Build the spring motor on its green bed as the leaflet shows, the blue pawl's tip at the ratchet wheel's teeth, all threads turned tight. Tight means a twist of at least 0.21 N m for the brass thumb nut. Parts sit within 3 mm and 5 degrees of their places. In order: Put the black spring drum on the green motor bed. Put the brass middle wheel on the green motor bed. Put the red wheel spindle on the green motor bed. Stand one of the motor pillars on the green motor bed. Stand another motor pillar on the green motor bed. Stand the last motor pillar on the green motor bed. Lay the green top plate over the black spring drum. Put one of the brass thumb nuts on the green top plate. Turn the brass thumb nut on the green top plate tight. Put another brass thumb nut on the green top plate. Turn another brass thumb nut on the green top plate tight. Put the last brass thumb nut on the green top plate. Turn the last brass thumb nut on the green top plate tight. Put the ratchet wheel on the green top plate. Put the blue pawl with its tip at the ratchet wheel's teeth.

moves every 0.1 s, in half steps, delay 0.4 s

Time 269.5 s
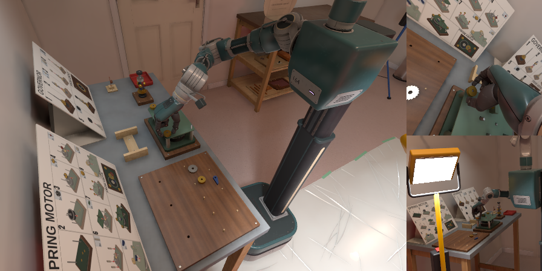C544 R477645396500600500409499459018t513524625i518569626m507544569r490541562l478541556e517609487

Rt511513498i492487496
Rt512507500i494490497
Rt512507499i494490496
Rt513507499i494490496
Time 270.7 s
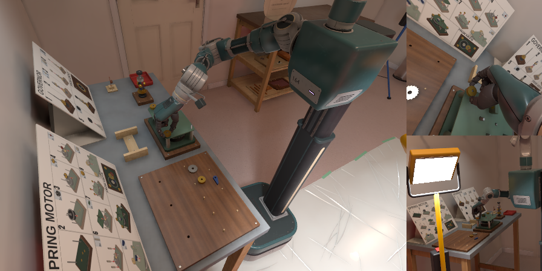C544 R477646396500600500409499459010t509529624i520564625m507544569r490541562l478541556e518609487

Rt499495500i500504500
Rt493498500i506502500
Rt486503500i513497500
Rt484507500i516493500
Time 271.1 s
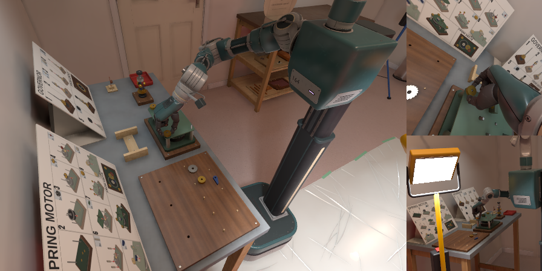C544 R477646397499600500409499459012t515528625i515565625m507544569r490541562l478541556e518609488

Rt488509500i511492500
Rt498510500i503490499
Rt507513499i495488497
Rt511514499i492486496
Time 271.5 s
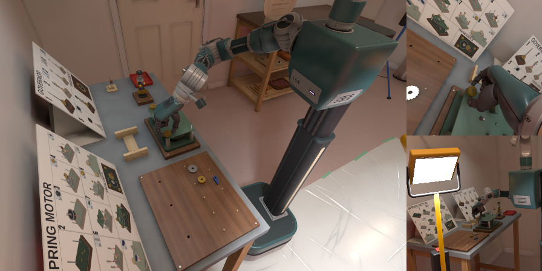C544 R477645396500600500409499459018t509524624i521569626m507544569r490541562l478541556e517609487

Rt511508500i493490497
Rt512507499
Ri494490496
Rt512509497i493490495
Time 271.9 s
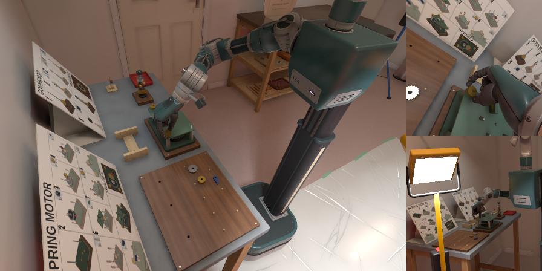C544 R477645396500600500409499459002t500534624i531559625m507544569r490541562l478541556e518609487

Rt513510497i493490495
Rt513511496i493489495
Rt513512496i494488496
Rt512514496i495487496
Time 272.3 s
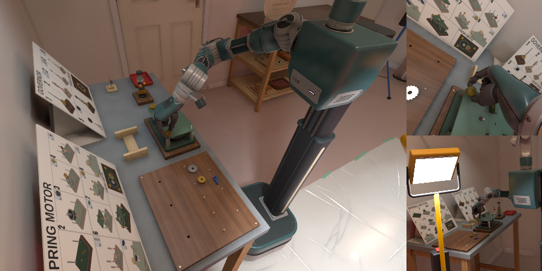C544 R477645396499600499409499459005t503532625i528560626m507544569r490541562l478541556e518609487

hold
Rt504499500i498501500
Rt502496500i499504500
Rt500495499i499505499
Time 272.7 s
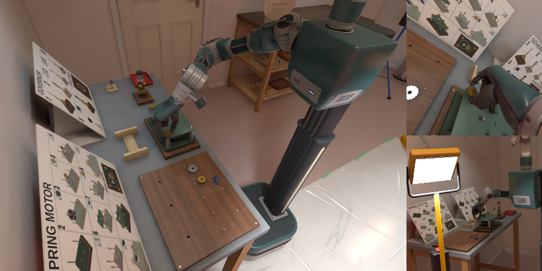C544 R477646396500600500409499459011t510528625i520564626m507544569r490541562l478541556e518609488

R503500497t496497499i504503499
Rt488501500i510499500
Rt483506500i515494500
Rt485508500i514492500
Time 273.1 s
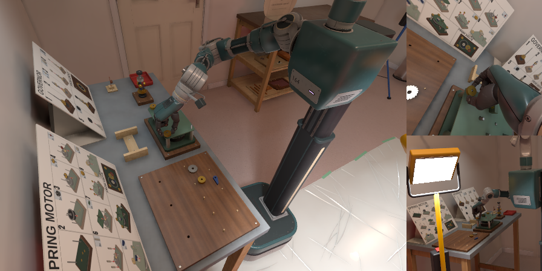C544 R477645397499600500409499459014t516526625i515567626m507544569r490541562l478541556e518609488

Rt494510499i507491499
Rt504512499i498489498
Rt510514499i492486497
Rt512509500
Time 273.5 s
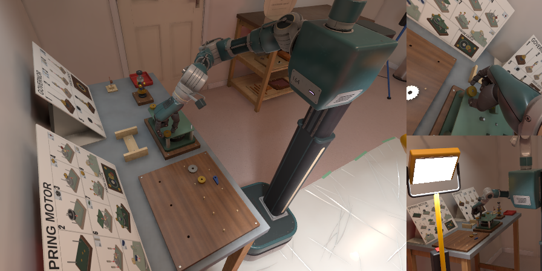C544 R477646396500600500409499459016t506525625i524568626m507544569r490541562l478541556e518609487

Ri494490497
Rt512508499i494491496
Rt512508498i493491496
Rt513509497i493490495
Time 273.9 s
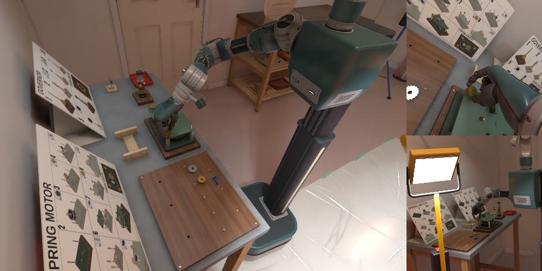C544 R477646396500600500409499459002t500534624i530558625m507544569r490541562l478541556e518609487

Rt513510496i493490495
Rt513512496i493489495
Rt512513496
Rt511515496i497487496
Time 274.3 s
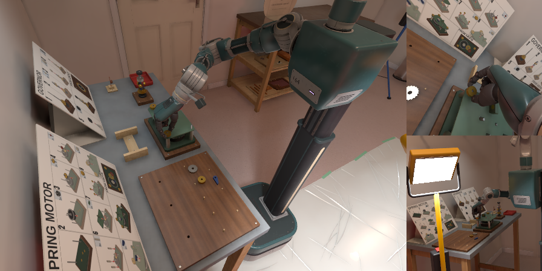C544 R477645396499600499409499459005t503532625i527560626m507544569r490541562l478541556e518609487

Rt505500499i498501500
Rt503497499i498503500
Rt502495500i499505500
Rt499497500i501503500
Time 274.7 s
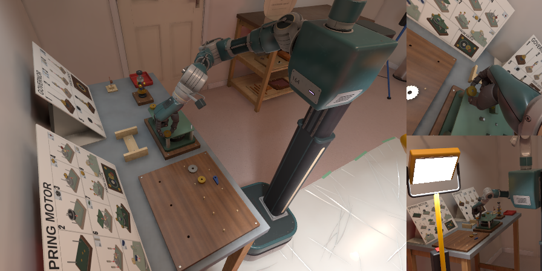C544 R477646396500600500409499459012t511528625i518564625m507544569r490541562l478541556e518609487

Rt491499500i508501500
Rt485504500i514496500
Rt483508500i515492500
Rt489509500i509491500
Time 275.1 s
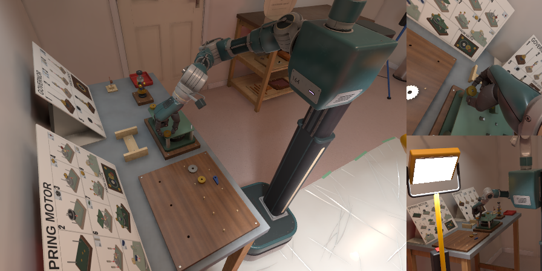C544 R477646396500600500409499459016t516525624i515568625m507544569r490541562l478541556e518609487

Rt500511500i501490499
Rt508513499i494487497
Rt511514498i492487495
Rt512508499i494490496
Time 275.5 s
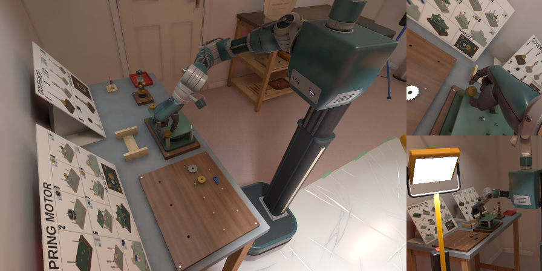C544 R477646396500600500409499459014t502526625i528566626m507544569r490541562l478541556e518609487

Ri494491496
Rt513507498i494491496
Rt513509498i493491496
Rt513510497i492490496
